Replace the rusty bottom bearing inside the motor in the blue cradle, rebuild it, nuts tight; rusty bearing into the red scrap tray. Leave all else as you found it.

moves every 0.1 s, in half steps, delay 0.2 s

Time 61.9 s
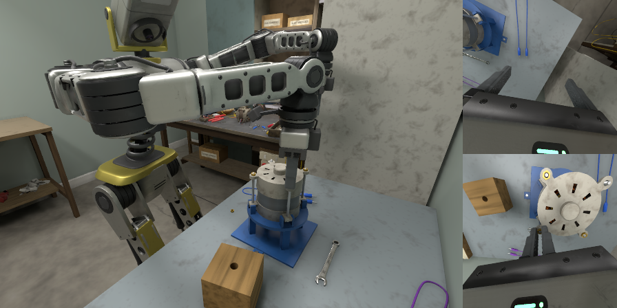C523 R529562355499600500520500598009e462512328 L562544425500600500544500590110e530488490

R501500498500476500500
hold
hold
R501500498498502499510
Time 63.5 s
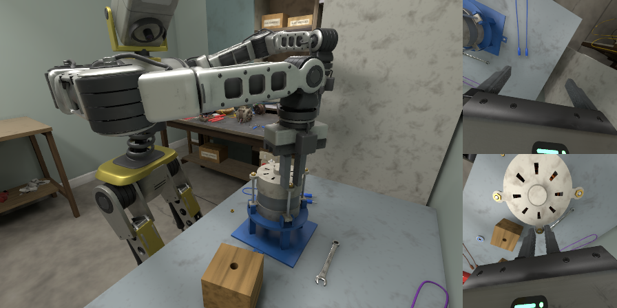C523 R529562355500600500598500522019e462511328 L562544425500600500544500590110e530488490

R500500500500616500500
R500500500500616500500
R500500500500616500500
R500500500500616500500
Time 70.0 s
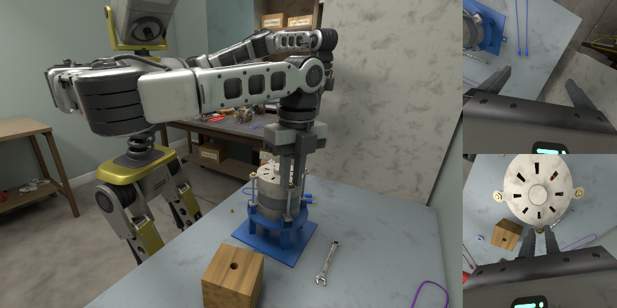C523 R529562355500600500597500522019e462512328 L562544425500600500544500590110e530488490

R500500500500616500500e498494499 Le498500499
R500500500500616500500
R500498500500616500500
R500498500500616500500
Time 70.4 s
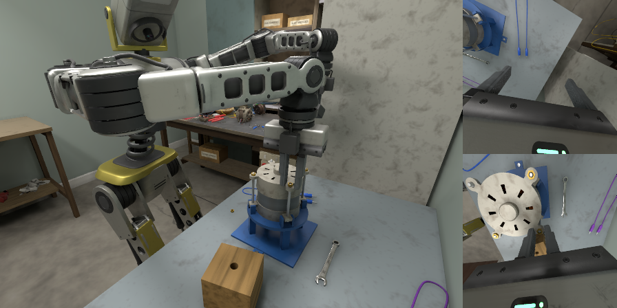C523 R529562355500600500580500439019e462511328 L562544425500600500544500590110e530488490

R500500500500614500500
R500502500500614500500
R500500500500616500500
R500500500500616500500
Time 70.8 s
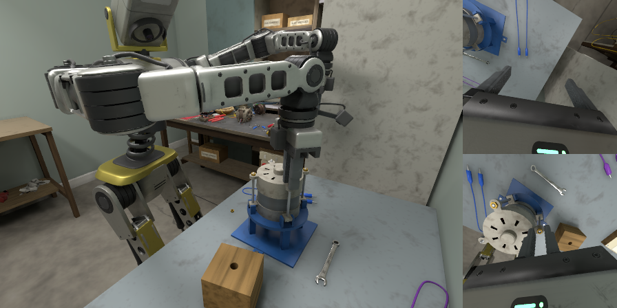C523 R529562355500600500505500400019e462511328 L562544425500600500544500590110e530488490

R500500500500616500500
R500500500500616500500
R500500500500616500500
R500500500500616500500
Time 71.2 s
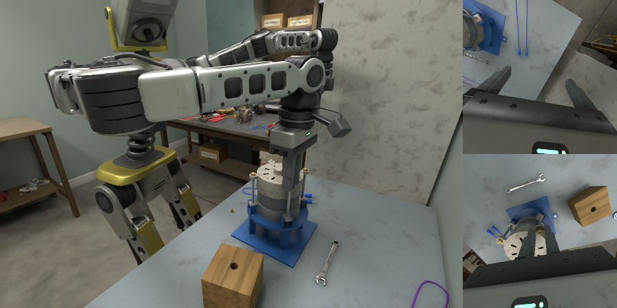C523 R529562355500600500435500424019e462511328 L562544425500600500544500590110e530488490

R500500500500616500500e500494500
R500500500500608500481
R500500500500566500500
R498500499500524500500
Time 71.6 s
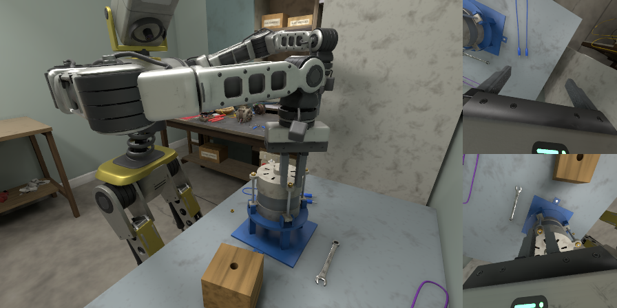C523 R529562355500600500401500512019e462511328 L562544425500600500544500590110e530488490

hold
R500500500500492500500
R500500500500450500500
R500500500500408500500
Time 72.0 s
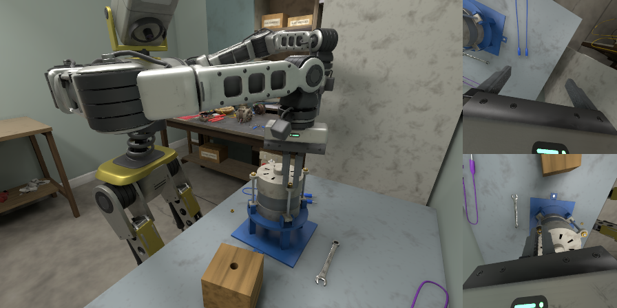C523 R529562355500600500405500531009e462511328 L562544425500600500544500590110e530488490

R500500500500388500500
R500500500500384500500
R500500500500384500500
R500500500500384500500
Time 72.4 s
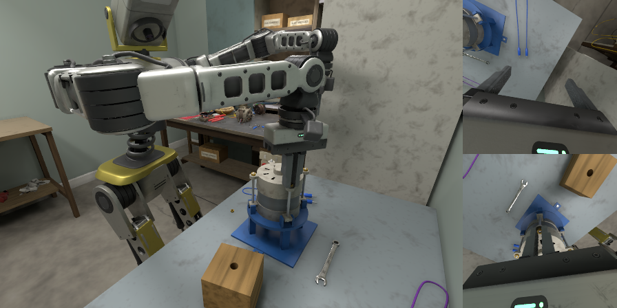C523 R529562355500600500403500475009e462511328 L562544425500600500544500590110e530488490

R500500500500384500500
R500500500500386500500
R500500500500386500500
R500500500500384500500
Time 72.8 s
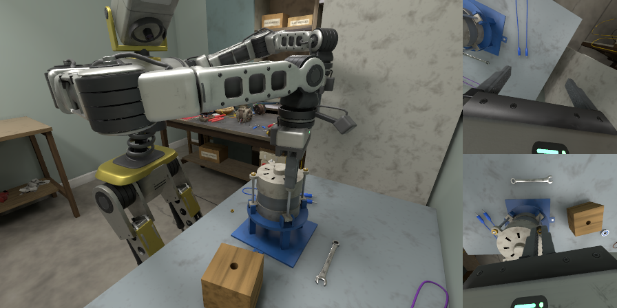C523 R529562355500600500467500405009e462511328 L562544425500600500544500590110e530488490

R500500500500384500500
R500500500500384500500
R500500500500384500500
R500500500500384500500
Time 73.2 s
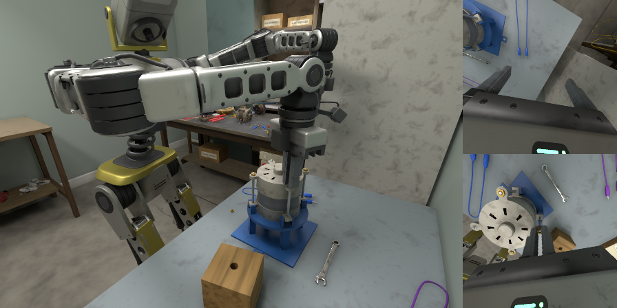C523 R529561355500600500551500414009e462512328 L562544425500600500544500590110e530488490

R500500500500384500500
R500500500500384500500
R500500500500384500500
R500500500500384500500
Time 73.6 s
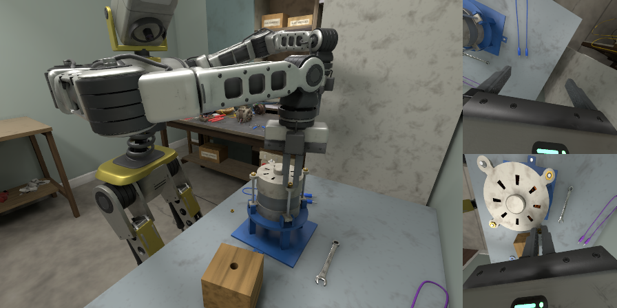C523 R529561355500600500599500484009e462512328 L562544425500600500544500590110e530488490

R500500500500384500500
R500500500500384500500
R501500498500386500500
R501500498500386500500
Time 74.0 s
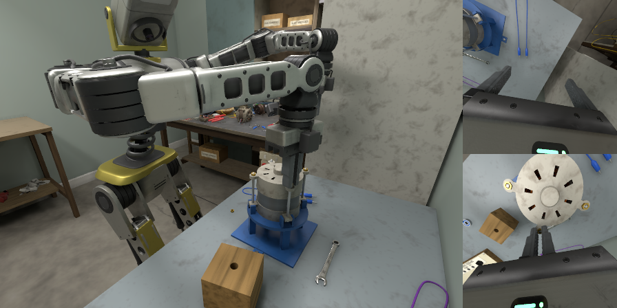C523 R529561355500600500575500566009e462512328 L562544425500600500544500590110e530488490

R501500498500384500500
R500500500500392500500
R500500500500432500500
hold
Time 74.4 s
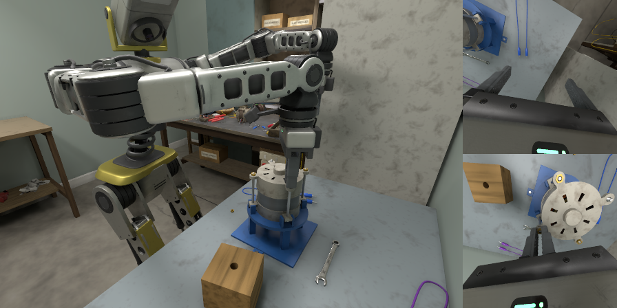C523 R529561355500600500499500600009e462512328 L562544425500600500544500590110e530488490

hold
R500500500500500500500
R500500500500500500510
hold
hold
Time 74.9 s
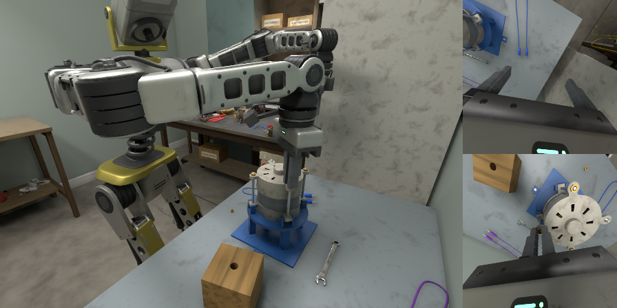C523 R529561355500600500480500598009e462512328 L562544425500600500544500590110e530488490

hold
R500500500500508500500
R500500500500548500500e500494500
R500500500500592500500
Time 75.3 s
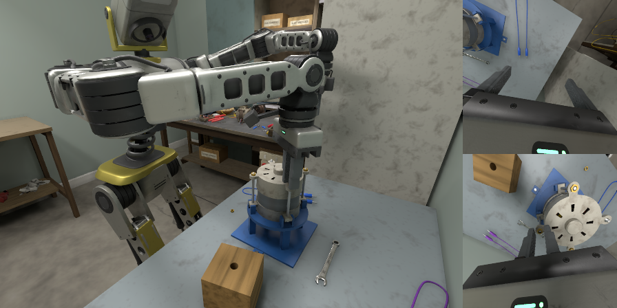C523 R529561355500600500480500598019e462512328 L562544425500600500544500590110e530488490

R500500500500612500500
R500502500500614500500
R500500500500616500500
R500500500500616500500
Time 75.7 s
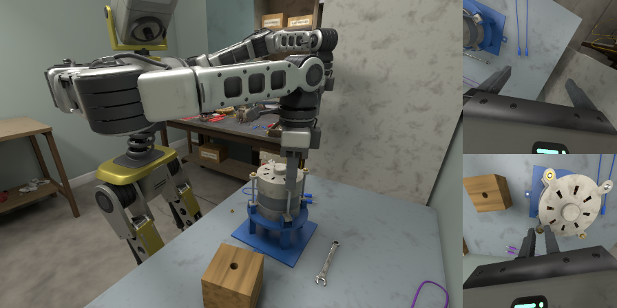C523 R529561355500600500536500593019e462511328 L562544425500600500544500590110e530487490

R500500500500616500500
R500500500500616500500
R500500500500616500500
R500500500500616500500e498494499 Le498500499
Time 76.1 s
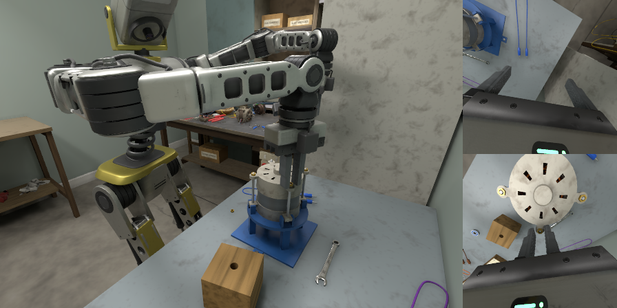C523 R529561355500600500595500533019e462512328 L562544425500600500544500590110e530487490

R500500500500614500500
R501500498500614500500
R500500500500616500500
R500500500500616500500
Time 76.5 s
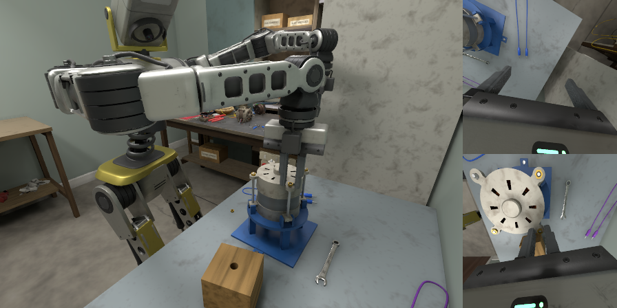C523 R529561355500600500586500449019e462511328 L562544425500600500544500590110e530487489

R500500500500616500500
R500500500500616500500
R500500500500616500500
R500500500500616500500
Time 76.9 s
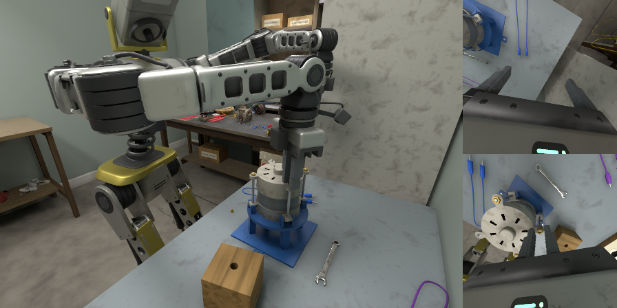C523 R529561355500600500516500401019e462511328 L562544425500600500544500590110e530487489

R500500500500616500500
R500500500500616500500
R500500500500616500500
R500500500500616500500
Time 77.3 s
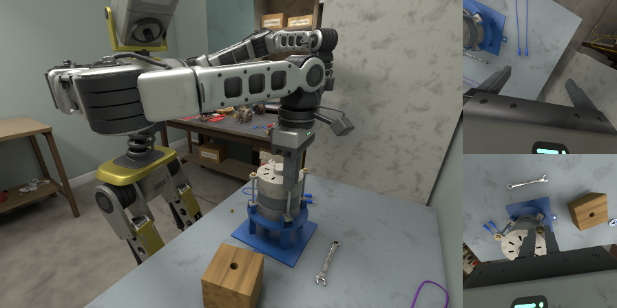C523 R529561355500600500434500425019e462511328 L562544425500600500544500590110e530487489

R500500500499616502500
R500500500499606502481e497492500
R500500500500566500500
R500500500500524500500
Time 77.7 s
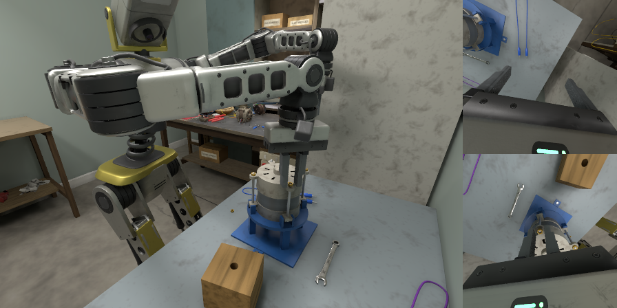C523 R529561355500600500400500502019e462511328 L562544425500600500544500590110e530487489

hold
R500500500500492500500
R500500500500452500500
R500500500500408500500
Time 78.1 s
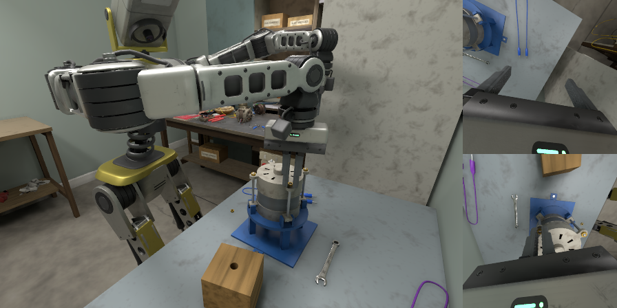C523 R529562355500600500405500531009e462510328 L562544425500600500544500590110e530488489

R500500500500388500500
R500500500500384500500
R500500500500384500500
R500500500500384500500
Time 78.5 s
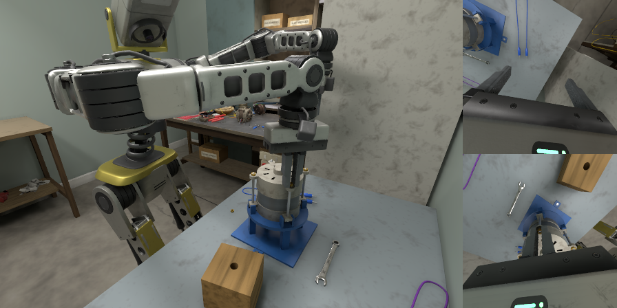C523 R529562355500600500403500475009e462511328 L562544425500600500544500590110e530488489

R500500500500384500500
R500500500500384500500
R500500500500386500500
R500500500500386500500
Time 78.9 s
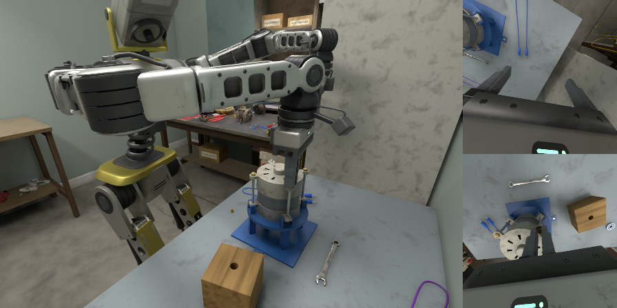C523 R529561355500600500457500410009e462511328 L562544425500600500544500590110e530488489

R500500500500384500500
R500500500500384500500
R500500500500384500500
R500500500500384500500
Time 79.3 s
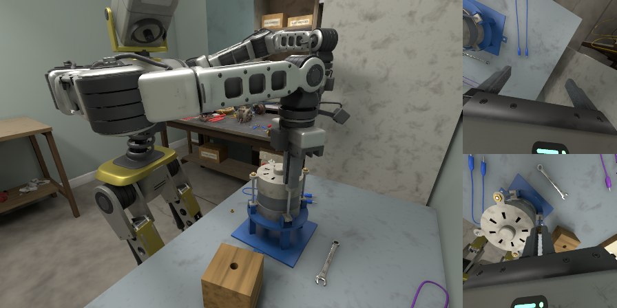C523 R529561355500600500541500409009e462512328 L562544425500600500544500590110e530488489

R500500500500384500500
R500500500500384500500
R500500500500384500500e500490500
R500500500500384500500
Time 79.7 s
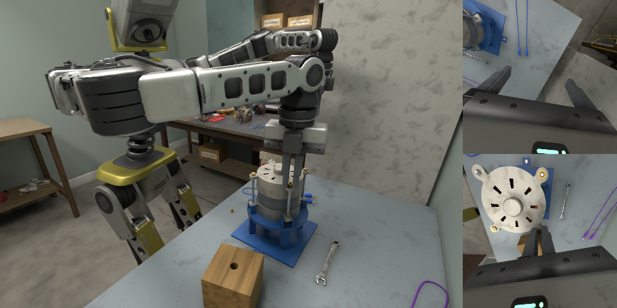C523 R529561355500600500596500473009e462512328 L562544425500600500544500590110e530488489

R500500500500384500500
R501500498500384500500
R501500498500384500500
R501500498500386500500
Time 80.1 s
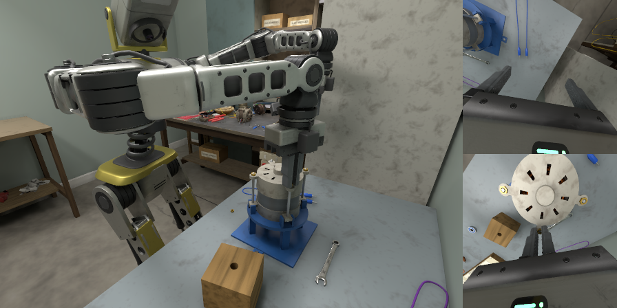C523 R529561355500600500582500557009e462511328 L562544425500600500544500590110e530487489

R500500500500386500500
R500498500500392500500
R500496500500432500500
R500494500500476500500
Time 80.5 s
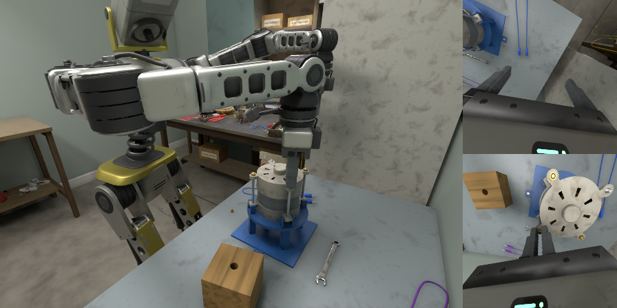C523 R529561355500600500510500600009e462511328 L562544425500600500544500590110e530487489

R500494500
hold
hold
hold
